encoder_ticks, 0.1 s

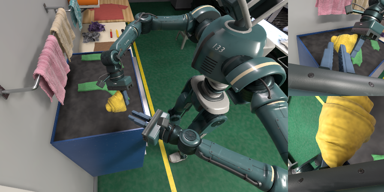R joints 91 7 -94 65 -62 70 -2, 496 92 1088, -19 47 -86, 77 -47 -43, 3. L joints 61 86 -74 127 163 0 98, 476 218 1172, 73 -66 -17, -67 -74 1, 13. Torso joints 502. Base. Camera 506 489 1639, -14 -60 -79, -98 18 4
3084,2131,980,2790,1348,2847,2023,3,2737,3022,1201,3490,3897,2044,3161,13,502,0,0,2048

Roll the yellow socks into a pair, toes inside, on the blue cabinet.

3078,2141,973,2823,1349,2797,2127,4,2738,3022,1200,3490,3897,2045,3161,13,502,0,0,2048
